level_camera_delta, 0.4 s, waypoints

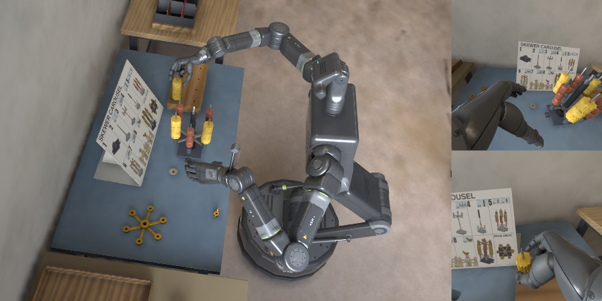R -40 1474 1402, -29 77 -58, -90 0 44, 32, tips 16 14 124, 15 79 125, 7 43 74, -10 41 66, -22 39 59. L 83 1410 940, -4 72 69, 100 0 6, 96, tips 15 12 123, 21 -106 124, 4 -106 125, -13 -107 122, -28 -104 102. Base. Camera 1626, 9 81 58, 99 -11 0

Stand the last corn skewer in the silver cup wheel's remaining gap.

R500499499500500500496t500504500i500496500m500500500r500500500l500500500 L500500500500500500500 B500500500
